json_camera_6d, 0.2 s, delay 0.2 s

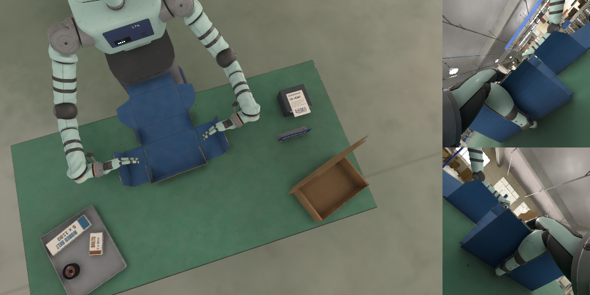R -399 70 1237, 61 6 79, 77 -30 -56, 81, tips 14 -10 104, 18 89 104, 3 89 106. L -41 -59 1272, -55 48 68, 68 -22 70, 81, tips 14 8 103, 18 -89 104, 3 -90 105. Base. Camera 1259, 0 -25 -97
{"right": {"position": [-0.399, 0.070, 1.237], "rotation": [-0.205, -0.950, 0.234, 0.768, -0.304, -0.563], "gripper": 0.081, "thumb": [0.014, -0.010, 0.104], "index": [0.018, 0.089, 0.104], "middle": [0.003, 0.089, 0.106]}, "left": {"position": [-0.041, -0.059, 1.272], "rotation": [-0.491, -0.846, 0.207, 0.677, -0.221, 0.702], "gripper": 0.081, "thumb": [0.014, 0.008, 0.103], "index": [0.018, -0.089, 0.104], "middle": [0.003, -0.090, 0.105]}, "base": [0.000, 0.000, 0.000]}

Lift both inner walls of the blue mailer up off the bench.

{"right": {"position": [-0.391, 0.066, 1.237], "rotation": [-0.200, -0.951, 0.236, 0.718, -0.307, -0.625], "gripper": 0.078, "thumb": [0.012, -0.011, 0.103], "index": [0.018, 0.089, 0.105], "middle": [0.003, 0.089, 0.106]}, "left": {"position": [-0.049, -0.057, 1.269], "rotation": [-0.495, -0.844, 0.205, 0.631, -0.187, 0.753], "gripper": 0.073, "thumb": [0.014, 0.007, 0.103], "index": [0.018, -0.089, 0.104], "middle": [0.003, -0.089, 0.106]}, "base": [0.000, 0.000, 0.000]}
